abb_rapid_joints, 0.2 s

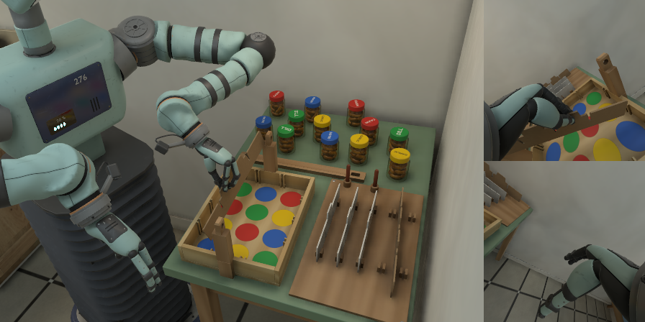R joints 96 69 -85 118 -141 81 -123, 508 -170 1038, -1 0 -100, 100 0 -1, 81, tips 13 -10 103, 18 89 104, 3 90 105. L joints 74 54 -75 136 75 -122 160, 430 124 967, 17 -12 -98, -93 -35 -12, 0, tips 12 -33 105, 18 -43 106, 4 -46 105. Torso joints 266. Base. Camera 993 -371 1624, -56 55 -62, 75 65 -9
T_ROB_R: MoveAbsJ [96.1,68.5,-85.0,118.4,-140.8,80.6,-123.4], vmax, fine, tool0;
T_ROB_R: g_MoveTo 80.6;
T_ROB_R: Set_thumb [12.6,-10.3,103.3];
T_ROB_R: Set_index [17.8,89.0,104.3];
T_ROB_R: Set_middle [3.4,89.6,105.3];
T_ROB_L: MoveAbsJ [73.6,54.5,-75.3,135.8,74.8,-121.7,159.9], vmax, fine, tool0;
T_ROB_L: g_MoveTo 0.0;
T_ROB_L: Set_thumb [12.3,-32.9,105.1];
T_ROB_L: Set_index [17.7,-42.5,105.5];
T_ROB_L: Set_middle [3.7,-45.7,105.0];
Set_torso [266.3];
Set_base [0.0,0.0,0.0];

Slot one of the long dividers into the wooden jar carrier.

T_ROB_L: MoveAbsJ [71.6,54.0,-76.2,135.1,71.3,-120.5,159.2], vmax, fine, tool0;
T_ROB_L: Set_thumb [15.3,-46.9,100.1];
T_ROB_L: Set_index [16.8,-38.0,103.0];
T_ROB_L: Set_middle [4.2,-41.9,103.2];
Set_base [0.1,-0.2,0.0];
